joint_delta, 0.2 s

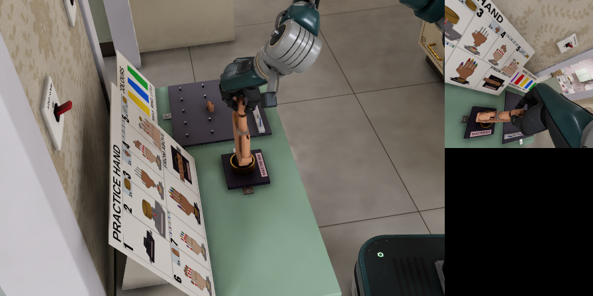R joints 119 4 -105 86 82 -97 89, 553 63 218, -4 -27 -96, 95 -30 4, 2, tips 17 35 124, 16 59 125, 7 45 63, -10 43 56, -22 42 51. Torso joints 596. Base. Camera 527 902 905, 6 -72 -69, -100 -3 -6

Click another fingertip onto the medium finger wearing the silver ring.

R499520505531482528469498t502527488i505472486m500500500r500500500l501499500 B500500500
